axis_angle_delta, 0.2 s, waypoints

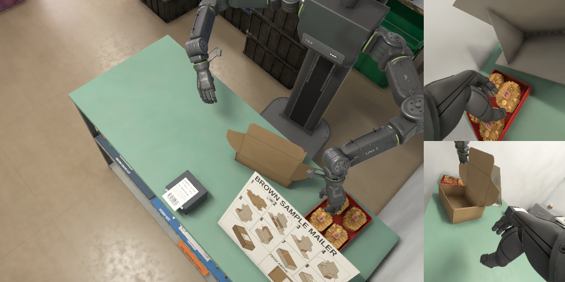R 527 -237 951, -13 34 -93, 76 64 13, 52, tips 12 7 104, 18 71 105, 4 72 105, -11 72 102, -23 73 92. L 620 352 927, -5 -10 -99, -53 -84 11, 32, tips 13 -17 104, 17 -62 105, 3 -61 105, -10 -62 102, -23 -64 92. Base. Camera 1208 255 2084, -39 -28 -88, -64 77 4

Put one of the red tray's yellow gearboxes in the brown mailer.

right position: 0.0 0.0 0.0; rotation: -0.48 0.14 0.86 0.2; gripper: 5.2; thumb: 0.0 0.0 0.0; middle: 0.0 0.0 0.0; ring: 0.0 0.0 0.0; little: 0.0 0.0 0.0
left position: 3.7 2.3 -1.9; rotation: 0.04 0.01 1.00 11.5; gripper: 3.2; thumb: 0.1 0.0 0.0; index: 0.0 -0.1 0.0; middle: 0.0 0.0 0.0; ring: 0.0 0.0 0.0; little: 0.0 0.0 0.0
base: 0.0 0.0 0.0
